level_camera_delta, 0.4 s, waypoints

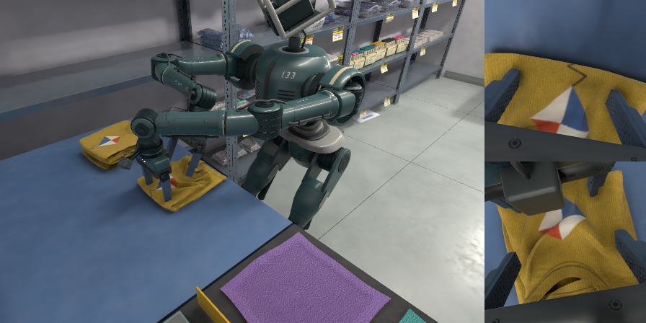R -189 541 791, -37 87 -33, -68 -1 73, 103. L -245 586 733, 0 100 -1, -67 1 74, 94. Base. Camera 1416, 0 56 83, 100 0 0

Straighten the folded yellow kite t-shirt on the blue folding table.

L500502500500500500503 B500500500
